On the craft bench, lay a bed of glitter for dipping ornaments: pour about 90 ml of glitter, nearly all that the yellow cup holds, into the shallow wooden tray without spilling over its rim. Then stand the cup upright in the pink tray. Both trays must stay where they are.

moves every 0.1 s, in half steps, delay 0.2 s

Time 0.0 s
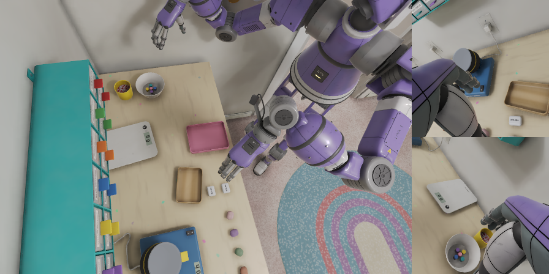C566 R482665423500600500428500430096t515488623i521606624m504606625r487607622e539676453 L536669305500600500572500570096t515512623i521394624m504394625r487393622e619643289

hold
R496502496498504500500t500505501i500495501m500495500r500495500 L502500498
R491506491496510500500e504502504 L506500496
R479512484492518499500t500504501i500496501m500495500r500495500e509502513 L511500493
R468520478486526501500t500506501i500497500m500499500e515502519 L519498489
R462524477484532501500t500501500i500499500m500499500e516502523 L525496484
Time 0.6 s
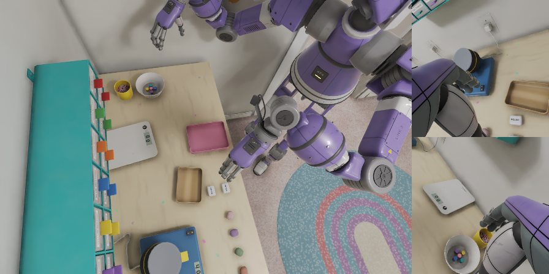C566 R481666421500600498424499434093t515493624i521601625m504602625r488602622e539676454 L537669305500600500572500569096t515512623i521394624m504394625r487393622e619643288

R459528479482534501500m500499500e517504515 L529498480
R459528481482534501500e514514495 L534498476
R457532483482534501500 L540496473
R457534485484534503500 L544496471
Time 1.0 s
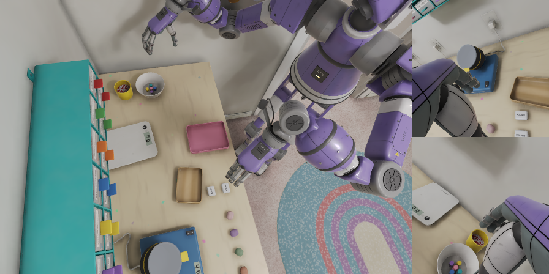C566 R472671416498599486411492455090t515494624i521599625m504600625r488600622e542677458 L543669301500600500572500569096t515512623i521394624m504394625r487393622e625643286

R459532489484534503500 L546494469
R459534491484534501500 L548496467
R458536495484534501500 L553496466
R458534495484534501500 L553494466
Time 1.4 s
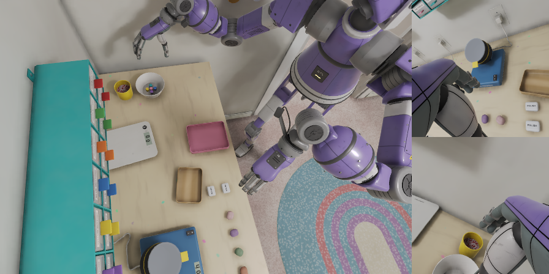C566 R463679413493596474403487481091t515494624i521600625m504600625r488600622e544681452 L553668295500600500572500570096t515512623i521394624m504394625r487393622e635643282

R460536497484534501500 L553496466
R460538497484534503500 L553496466
R460538499484534503500 L555494464e567484495
R460538499482534501500 L553494466e566482497
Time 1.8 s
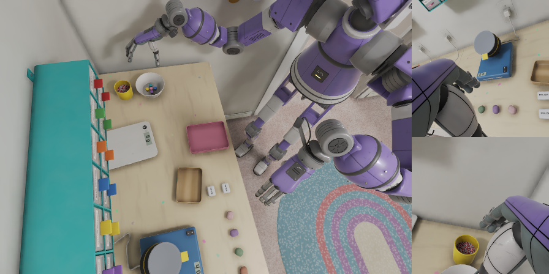C566 R453686412485592465401487508091t515494624i521600625m504600625r488600622e546685444 L564667287500600500572500569096t515512623i521394624m504394625r487393622e649642280

R462540499482534501500 L550496467e562484500
R462540501484534501500 L546496469
R462542501484534501500 L544496469
R464540499484534501500 L540496473
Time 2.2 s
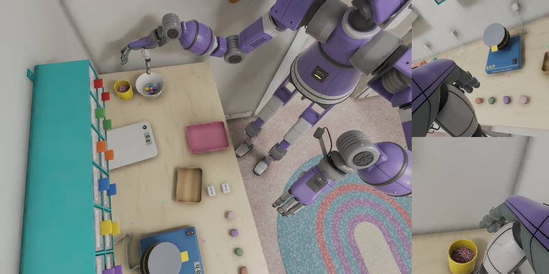C566 R444695411475587458407489534091t515494624i521600625m504600625r488600622e547688435 L576666280500600500572500569096t515512623i521394624m504394625r487393622e663639279

R466542500484534501500 L536496476
R468544498484534501500 L529498480
R470544496486534501500 L525498484
R478536494488528501500 L519498487
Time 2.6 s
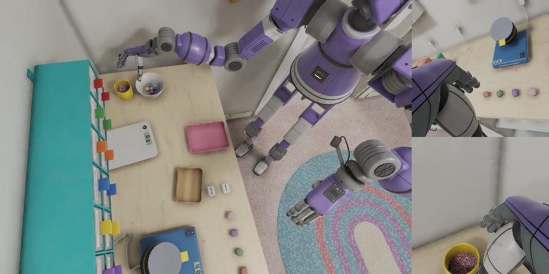C566 R436704411463582455418495557091t515494624i521600625m504600625r488600622e546689425 L584665274500600500572500569096t515512623i521394624m504394625r487393622e674636281

R486526493492518501500 L513500491
R494514498496510500500 L506500496
hold
hold
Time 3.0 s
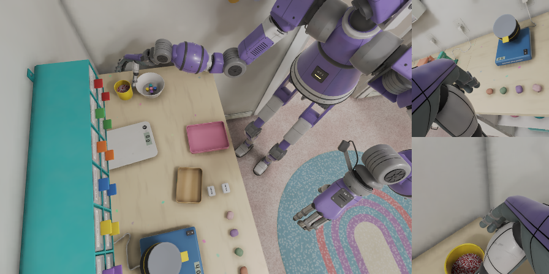C566 R431711410455578456430500571091t515494624i521600625m504600625r488600622e545688416 L588665271500600500572500569096t515512623i521394624m504394625r487393622e679635282

R498502500
R494512496
R491522489
R485538483500502500500
